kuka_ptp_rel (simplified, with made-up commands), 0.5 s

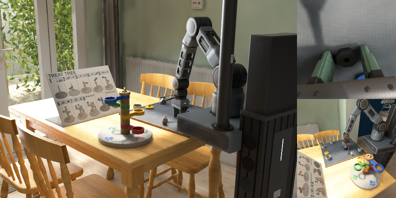R joints 8 43 117 1 20 89, 444 -54 24, 0 1 -100, 99 -15 0, 52. Torso joints 508. Base. Camera -903 1136 592, 78 -57 -25, -59 -81 0

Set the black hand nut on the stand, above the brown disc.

GRIP(25.1)
